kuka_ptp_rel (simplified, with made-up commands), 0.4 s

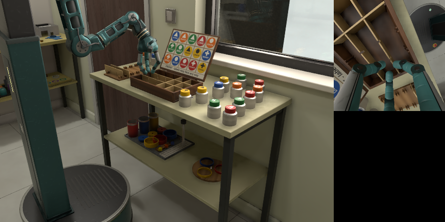R joints 1 -1 116 -31 -87 -135, 406 -69 66, 0 -2 -100, -60 80 -2, 21, tips 0 -19 152, 16 9 152, -16 9 153. Torso joints 685. Base. Camera -319 -1275 498, 51 75 -42, 82 -57 -1

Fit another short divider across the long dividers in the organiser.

PTP_REL {A1 -10.71, A2 -5.08, A3 5.50, A4 2.64, A5 1.76, A6 -4.50}
GRIP(21.1)
